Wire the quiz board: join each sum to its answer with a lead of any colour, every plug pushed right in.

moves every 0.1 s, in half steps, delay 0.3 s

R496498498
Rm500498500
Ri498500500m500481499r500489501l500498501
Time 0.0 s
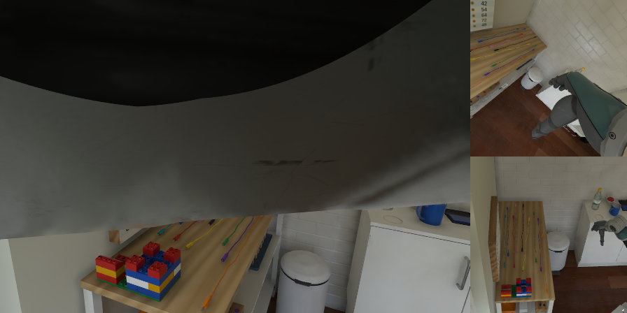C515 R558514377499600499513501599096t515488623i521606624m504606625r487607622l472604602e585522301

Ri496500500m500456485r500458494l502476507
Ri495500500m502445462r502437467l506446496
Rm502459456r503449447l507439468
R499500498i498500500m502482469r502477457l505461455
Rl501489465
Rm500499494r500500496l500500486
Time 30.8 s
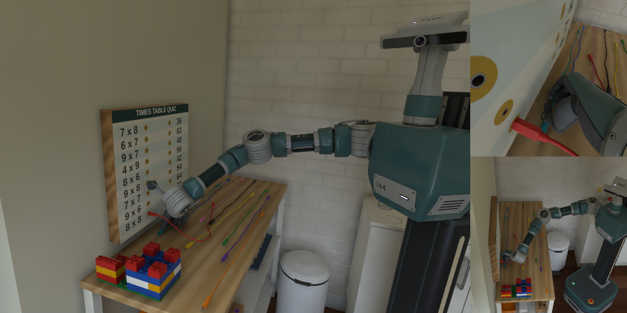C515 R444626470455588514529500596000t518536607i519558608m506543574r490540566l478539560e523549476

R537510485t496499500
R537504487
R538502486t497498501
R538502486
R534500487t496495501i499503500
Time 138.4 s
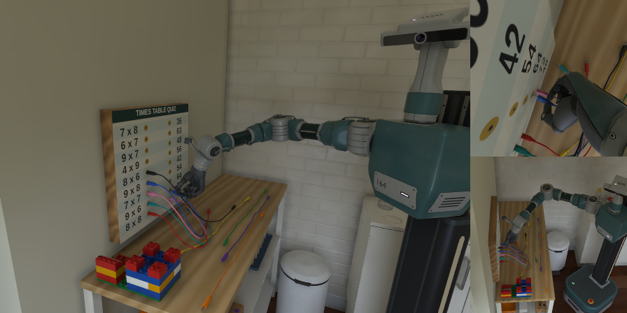C515 R452601481435562456522571567000t518535606i519556608m506544565r490542558l479541553e550539522

R500494504
Rr500500501
R503496501i501495497r499500500
Rt501505498i501494497m500501499r500500499l500500499
R502498499i501495497m500501498
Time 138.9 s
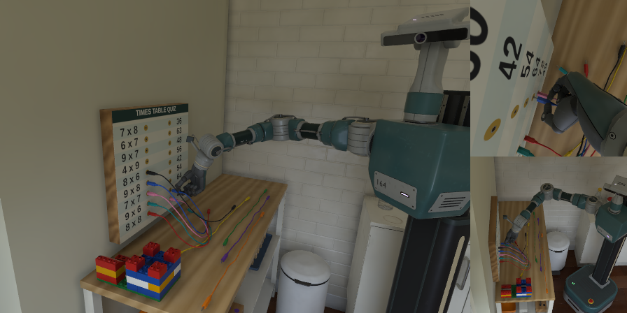C515 R452599483432561459523570567000t517535606i519556608m506544565r490542558l479541553e550539522

Rt501503499i501496498m500500499
Rt501504498m500500501
Rt501505498i501495498m500500501
Rt501506497i501494497l500500501
R500498500t502511494i502489494r500500501
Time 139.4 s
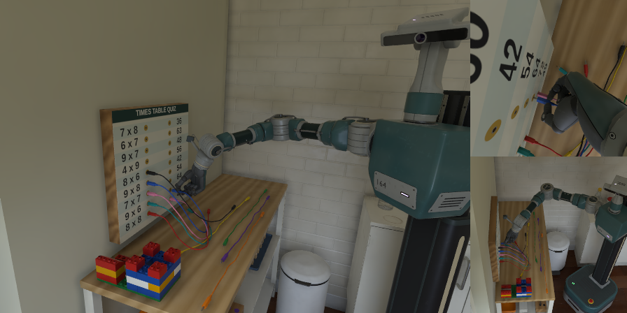C515 R452599483432561459523570567001t517535607i519556608m506545564r490542557l478541552e551539523

R498498501t502517490i503484489
R496496500t503521487i504481486m500500499r500500499l501501499
R491496501t504524484i505479484
R491496501t505525482i505478483m500500498r499501498
R489496502l500500499
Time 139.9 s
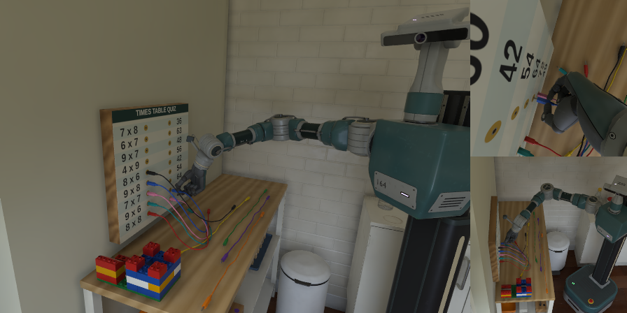C515 R452599484432561460523570567001t517535607i519556608m506545565r490542558l478541553e551539522

R488498503499502503500
R486498504
R488498503
R490496503
hold
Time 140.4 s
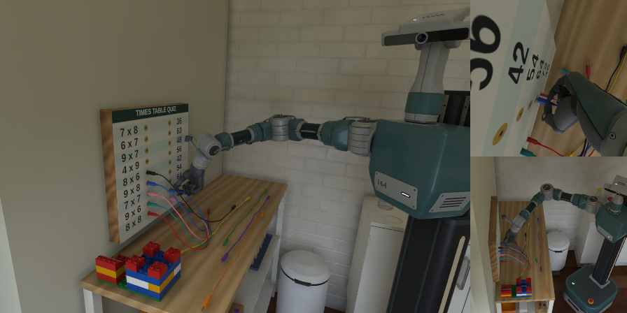C515 R450599484432561460523571567000t517535607i519556608m506545563r490543556l478542551e549539522

hold
R497496502
R502498499
R503498498
R505498497t504520487i504483489
Rt501507496i501494497
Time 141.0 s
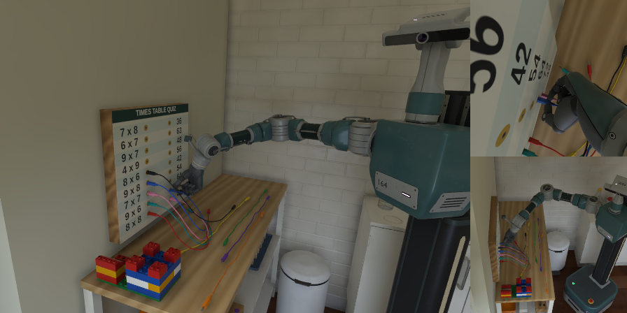C515 R450599484431561460523571567000t516535607i519556608m506545563r489543556l478542551e549539521

Rt500499500i500501500
hold
Rt500498500i500502500
Rt500497500i500503500
Rt500494500i499507500m500500502r500499501l500499501
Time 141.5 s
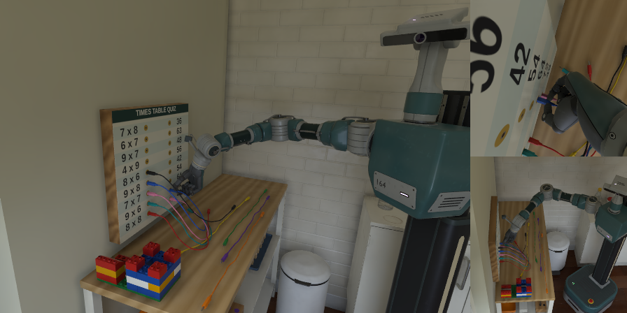C515 R450599484431560460523571567001t516534607i519556608m506545563r489543556l478542551e550539522

R502498499i499507500m500499506r500500503l501498503
Rt501497499r500498506l501498505
Rt501500499m500500506r500499503
Rm500500506r501497504
Rr501498503l500500502
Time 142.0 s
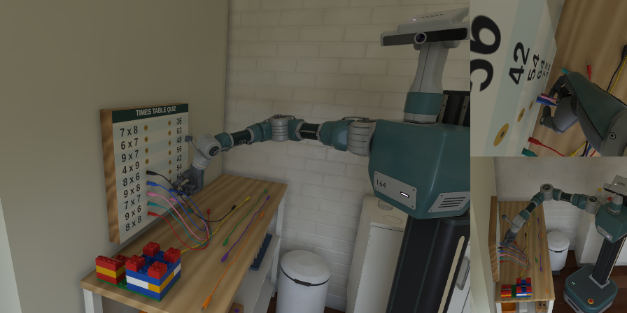C515 R450599484431560460523571567011t517528607i518564608m506544567r490542558l478540553e550539522

Rr500499503
Rm500500501l500500502
Rm500500501r500500502l500500502
Rr500501502
hold
R503496498
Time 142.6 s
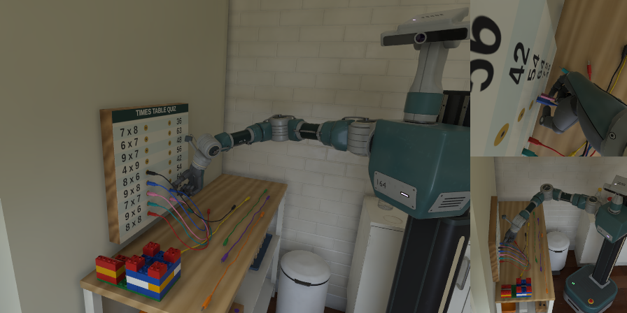C515 R450599484431560460523571567010t517529606i518565608m506544574r490540564l478539558e550539522

hold
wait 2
R511490507
R525480511502500499500
R551472507505504492500
R575472502510510485500
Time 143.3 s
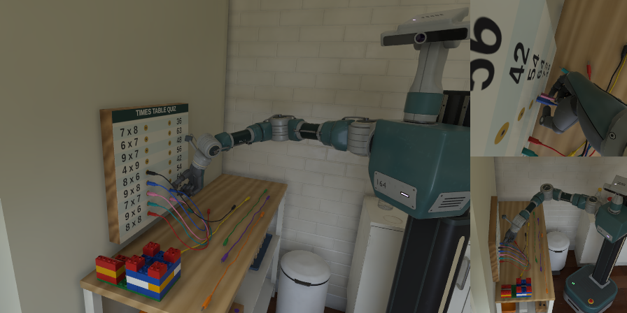C515 R450599484431560460523571567010t517529606i518565608m506543574r490540566l478539559e550539522

R582476505516516476500
R576488511521520469500
R565504515523524465500
R556520516522524463500
R546538515524526462500e460502468
